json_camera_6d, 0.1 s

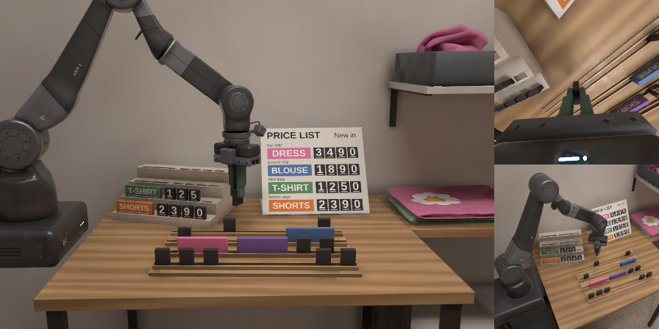R -24 67 1226, 1 98 21, 80 11 -59, 11. Base. Camera 1225, -1 -98 -20
{"arm": {"position": [-0.024, 0.067, 1.226], "rotation": [0.603, -0.172, 0.779, 0.798, 0.114, -0.592], "gripper": 0.011}, "base": [0.000, 0.000, 0.000]}

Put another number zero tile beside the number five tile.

{"arm": {"position": [-0.035, 0.059, 1.238], "rotation": [0.343, -0.197, 0.918, 0.939, 0.059, -0.338], "gripper": 0.000}, "base": [0.000, 0.000, 0.000]}
